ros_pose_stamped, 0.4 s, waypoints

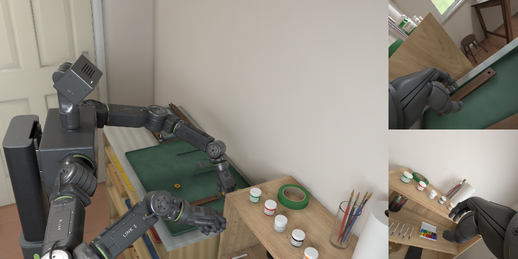R 462 -391 1158, 42 -4 -91, 91 -8 42, 29, tips 13 19 105, 20 60 105, 5 60 105, -8 34 55, -18 32 50. L 618 6 920, -1 0 -100, -36 93 0, 28, tips 12 -19 104, 21 -60 106, 5 -60 105, -8 -34 55, -18 -32 50. Base. Camera 204 -1181 2000, 19 83 -52, 98 -19 6
right_pose: {position: {x: 0.4621, y: -0.3907, z: 1.1576}, orientation: {x: 0.720, y: 0.661, z: 0.144, w: 0.158}}
right_gripper: {position: 0.0289}
right_thumb: {thumb_x: 0.0129, thumb_y: 0.0189, thumb_z: 0.1049}
right_index: {index_x: 0.0201, index_y: 0.0605, index_z: 0.1054}
right_middle: {middle_x: 0.0051, middle_y: 0.0602, middle_z: 0.1054}
right_ring: {ring_x: -0.0083, ring_y: 0.0339, ring_z: 0.0551}
right_little: {little_x: -0.0181, little_y: 0.0323, little_z: 0.0502}
left_pose: {position: {x: 0.6180, y: 0.0060, z: 0.9199}, orientation: {x: 0.186, y: -0.983, z: -0.002, w: 0.004}}
left_gripper: {position: 0.0284}
left_thumb: {thumb_x: 0.0122, thumb_y: -0.0189, thumb_z: 0.1045}
left_index: {index_x: 0.0206, index_y: -0.0596, index_z: 0.1055}
left_middle: {middle_x: 0.0054, middle_y: -0.0601, middle_z: 0.1052}
left_ring: {ring_x: -0.0081, ring_y: -0.0338, ring_z: 0.0554}
left_little: {little_x: -0.0181, little_y: -0.0322, little_z: 0.0496}
base: {forward: 0.0000, left: 0.0000, turn_left: 0.000}

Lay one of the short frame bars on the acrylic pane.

right_pose: {position: {x: 0.4618, y: -0.3902, z: 1.1580}, orientation: {x: 0.719, y: 0.661, z: 0.145, w: 0.158}}
right_gripper: {position: 0.0293}
right_thumb: {thumb_x: 0.0129, thumb_y: 0.0185, thumb_z: 0.1049}
right_index: {index_x: 0.0201, index_y: 0.0602, index_z: 0.1054}
right_middle: {middle_x: 0.0050, middle_y: 0.0600, middle_z: 0.1054}
right_ring: {ring_x: -0.0084, ring_y: 0.0346, ring_z: 0.0543}
right_little: {little_x: -0.0176, little_y: 0.0324, little_z: 0.0494}
left_pose: {position: {x: 0.6270, y: -0.0221, z: 0.8967}, orientation: {x: 0.160, y: -0.987, z: -0.003, w: 0.000}}
left_gripper: {position: 0.0286}
left_thumb: {thumb_x: 0.0122, thumb_y: -0.0187, thumb_z: 0.1045}
left_index: {index_x: 0.0205, index_y: -0.0594, index_z: 0.1055}
left_middle: {middle_x: 0.0053, middle_y: -0.0600, middle_z: 0.1051}
left_ring: {ring_x: -0.0082, ring_y: -0.0337, ring_z: 0.0554}
left_little: {little_x: -0.0177, little_y: -0.0323, little_z: 0.0491}
base: {forward: -0.0001, left: 0.0000, turn_left: 0.000}
